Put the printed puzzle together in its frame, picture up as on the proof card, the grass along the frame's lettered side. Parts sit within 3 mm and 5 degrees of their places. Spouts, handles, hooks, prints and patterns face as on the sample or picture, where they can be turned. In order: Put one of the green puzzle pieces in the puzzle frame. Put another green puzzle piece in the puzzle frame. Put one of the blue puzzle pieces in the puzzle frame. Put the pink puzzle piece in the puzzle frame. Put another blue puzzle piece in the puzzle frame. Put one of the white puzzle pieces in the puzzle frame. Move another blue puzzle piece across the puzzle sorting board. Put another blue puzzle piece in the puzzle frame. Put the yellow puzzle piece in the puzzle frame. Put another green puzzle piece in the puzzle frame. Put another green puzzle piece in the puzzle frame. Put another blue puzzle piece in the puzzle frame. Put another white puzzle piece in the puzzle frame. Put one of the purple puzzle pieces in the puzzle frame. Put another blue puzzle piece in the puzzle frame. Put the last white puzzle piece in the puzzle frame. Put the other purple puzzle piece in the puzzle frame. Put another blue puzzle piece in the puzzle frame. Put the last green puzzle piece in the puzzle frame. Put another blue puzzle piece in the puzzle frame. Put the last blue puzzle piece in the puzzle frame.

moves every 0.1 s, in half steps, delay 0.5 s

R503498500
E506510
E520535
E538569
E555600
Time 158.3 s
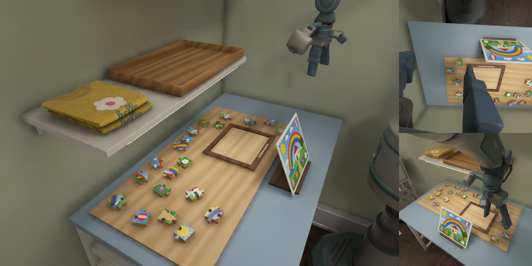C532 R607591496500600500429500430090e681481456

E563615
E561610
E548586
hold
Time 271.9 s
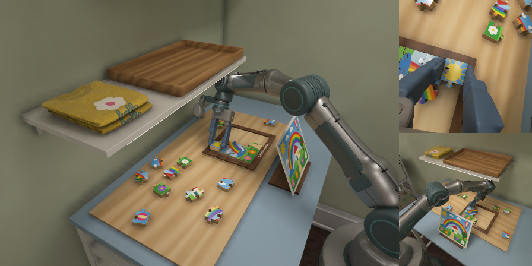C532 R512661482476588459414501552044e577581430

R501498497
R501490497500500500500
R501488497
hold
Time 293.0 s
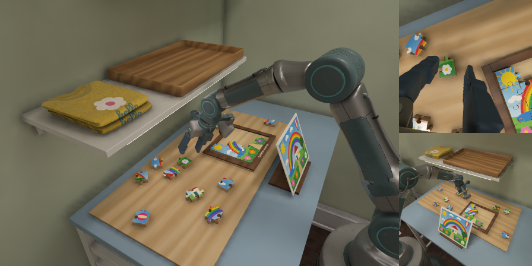C532 R492658466474592529582506557054e576554395

hold
hold
hold
hold
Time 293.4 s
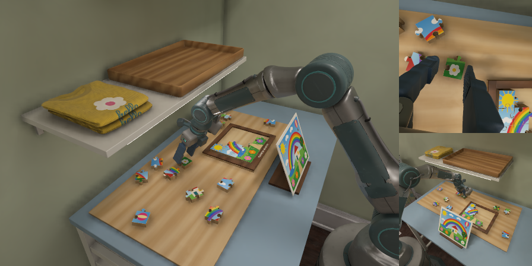C532 R488660465474592530569496573054e572556395

hold
R503496500
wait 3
R503508500500500500497
R503518500
R501526499
R500524500
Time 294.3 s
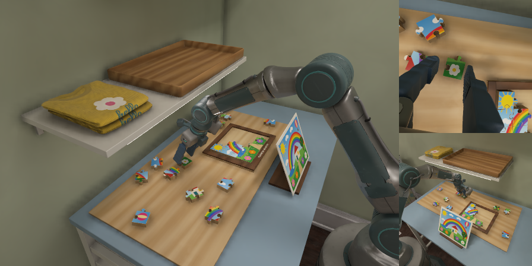C532 R488660465474592529569496572054e573556395

R501518499
R501512499
hold
hold
R503486500501500499503
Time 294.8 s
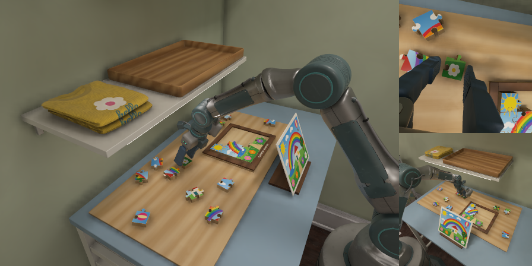C532 R488664465474592529569496572051e571558396

R503470500
R503462500
R503470497
R501484499
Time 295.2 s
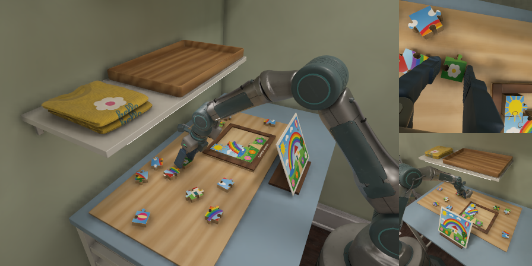C532 R488666465473592529569497572051e571558397

hold
hold
hold
R501508499500500500497
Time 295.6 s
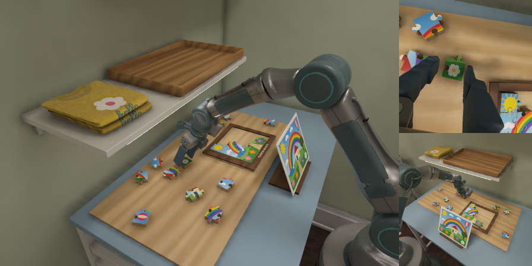C532 R488661465474592530569496572054e573556395

R501518499
R501526499
R501524499
R503518500
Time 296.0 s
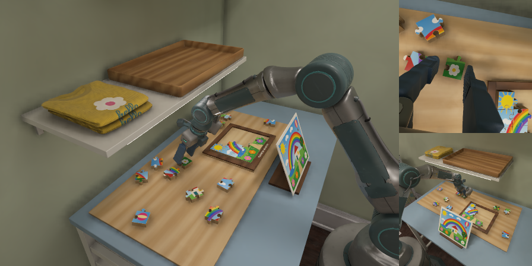C532 R488660465474592530569496572054e573556395

R503510500
hold
hold
R503486500501500499503
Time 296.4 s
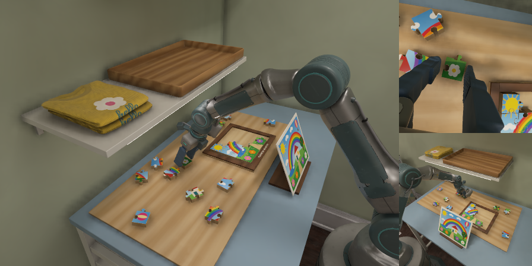C532 R488666465474592530569496572051e571558396

R503470500
R503462500
R503470497
R501484499499500499500
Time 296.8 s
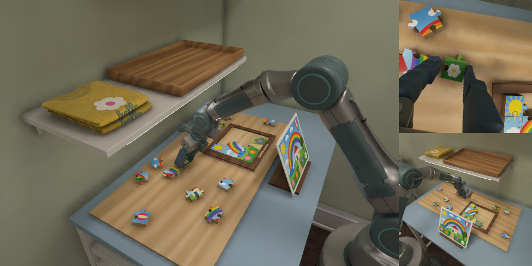C532 R488666465473592529569497573051e571558397

hold
hold
hold
R503508497500500500497
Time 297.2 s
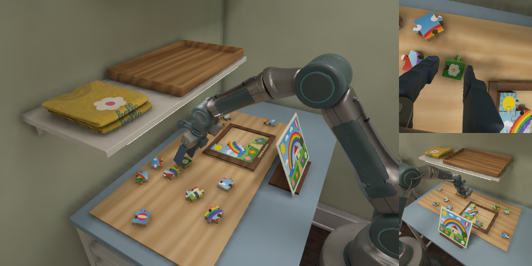C532 R489661465474592530569496573054e573556395

R501518499
R501526499
R501524499
R501518499
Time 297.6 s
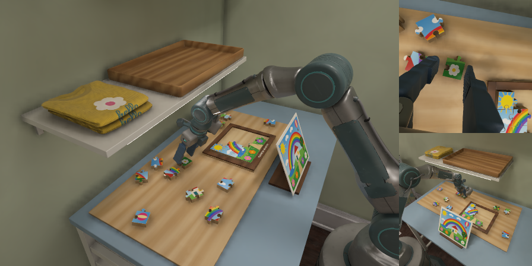C532 R488660465474592529569496573054e572556396

R501510499
R503506500
hold
hold
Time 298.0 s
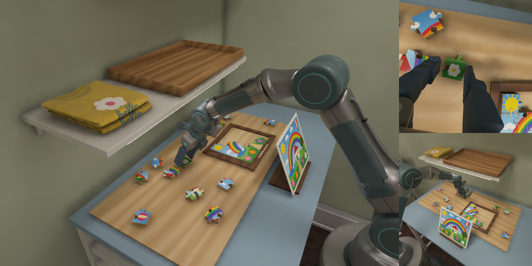C532 R488666465474592529569496573051e571558397

hold
R503486500501500499503
R503470500
R503462500
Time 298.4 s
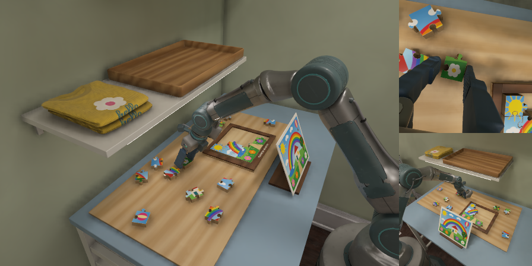C532 R488666465473592528569497573051e571558397

R501470499
R500482500
hold
hold
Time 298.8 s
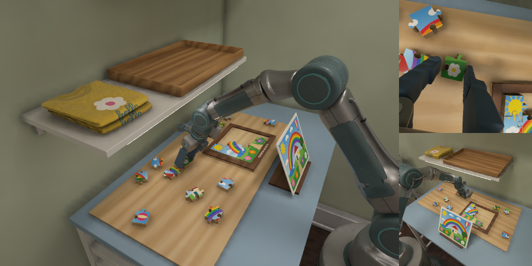C532 R488663465474592528569497573054e572558396

hold
hold
hold
R501508499501500499496
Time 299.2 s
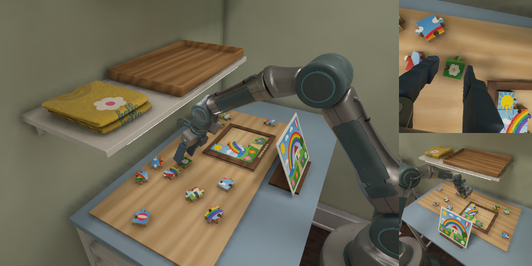C532 R488660465474592529569497573054e573556396

R501518499
R501526499
R501524499
R501518499
R501512499
hold
R503506500500500500500
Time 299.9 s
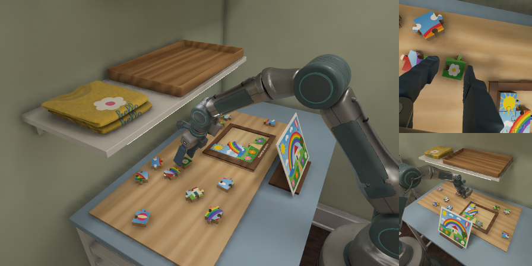C532 R488664465475592529569496573050e571558396

hold
hold
R501502499501500499504
R503486500
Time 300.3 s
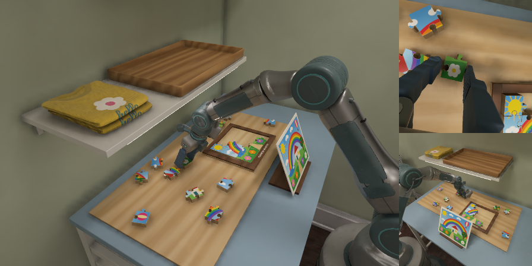C532 R488666465474592529569497573050e571558397

R503470500
R503462500
R501470499
R500484500
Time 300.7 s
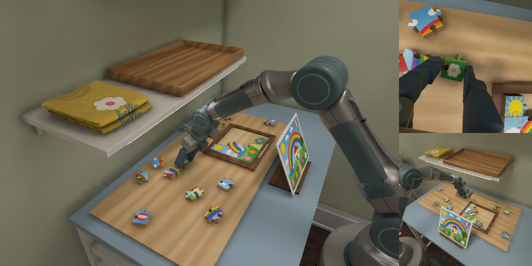C532 R488666465473592528569498573051e571558397

R501494499501502499500
hold
hold
R501508499500498500496
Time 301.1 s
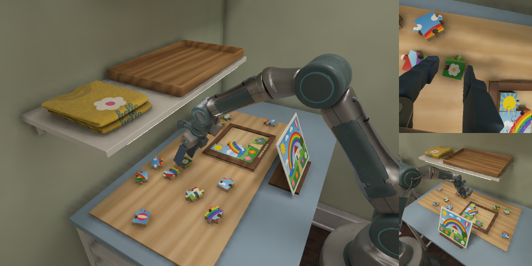C532 R488661465474592529569497573054e572557396

R501518499
R503526500
R503522500
R501518499
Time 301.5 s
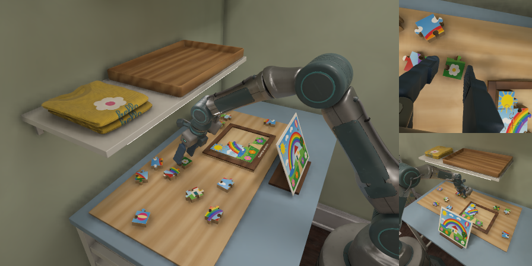C532 R488660465475592530569496572054e572556395

R501510499
R500504500
hold
hold
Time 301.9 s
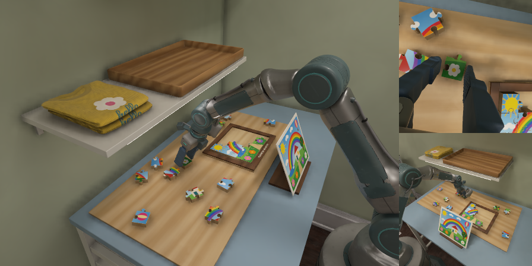C532 R488665465475592529569496573050e571558396

hold
R501498499500500500460
R501498499500500500460
R501498499500500500460
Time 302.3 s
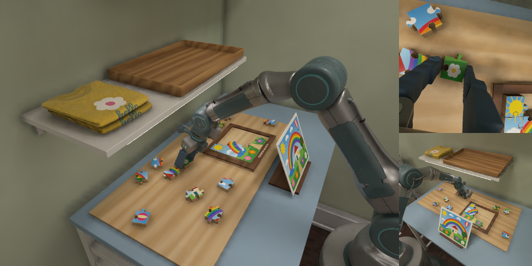C532 R488667465474592529569496573050e570559397

R503496500501500501490
R503492500500500500490
R503484500500500500490
R501474499
R501464499
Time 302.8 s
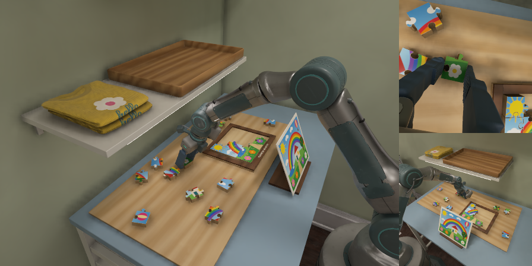C532 R488667465475592529569496573044e570559397

R507462502497510503500
R517468506491528508500
R528476512485550517500
R539480516480568522500
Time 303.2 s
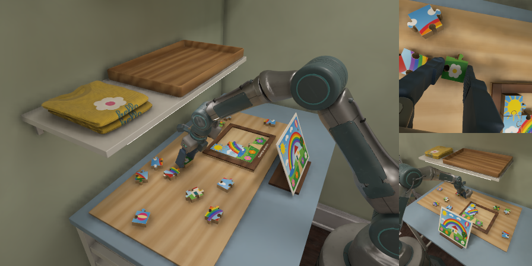C532 R488664465474592530569496573044e571558396

R544480521477578526500
R548484521476582526500
R546486522476582524500
R546486519475582523500
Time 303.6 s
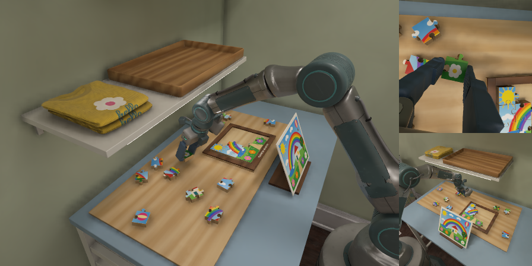C532 R492658467474592529584507553044e574555395

R545488520475582525500
R545488519477582525500
R544488520476582526500
R544490521475582525500
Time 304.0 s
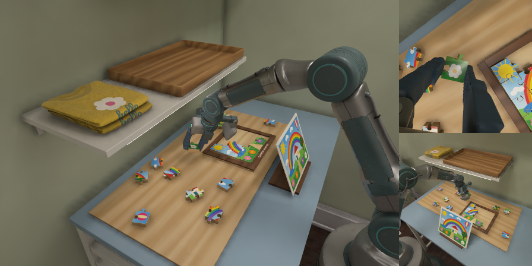C532 R500655471474592529596527503044e580552396

R544490521474582525500
R546492518474582525500
R545494519476582525500
R546492520475582523500
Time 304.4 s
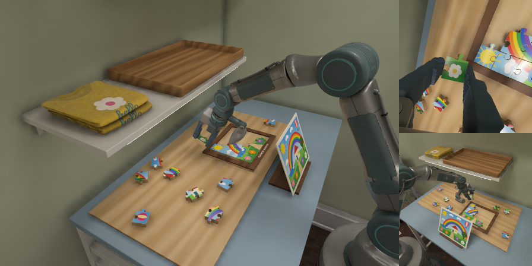C532 R510653476473592528568539438044e585550396

R544492520476584524500
R544494519474582525500
R544496519474582524500
R544496520474582525500
